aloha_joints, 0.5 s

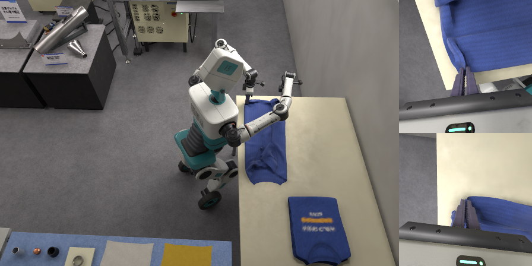R joints 103 5 -101 54 -75 89 -101, 574 -39 840, 2 0 -100, -53 -85 -1, 5. L joints 111 30 -100 116 -73 83 49, 368 85 838, 0 -1 -100, -55 -84 1, 6. Torso joints 204. Base. Camera -522 -1001 2446, 24 51 -83, 89 -45 -2
[1.940, 0.531, -1.742, 2.016, -1.273, 1.447, 0.863, 0.05, 1.793, 0.087, -1.758, 0.938, -1.304, 1.557, -1.754, 0.04, 0.204, 0.000, 0.000, 0.000]

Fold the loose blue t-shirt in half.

[2.022, 0.410, -1.624, 1.960, -1.112, 1.495, 0.950, 0.06, 1.933, 0.342, -1.729, 1.318, -1.300, 1.564, -1.630, 0.01, 0.205, 0.000, 0.000, 0.000]
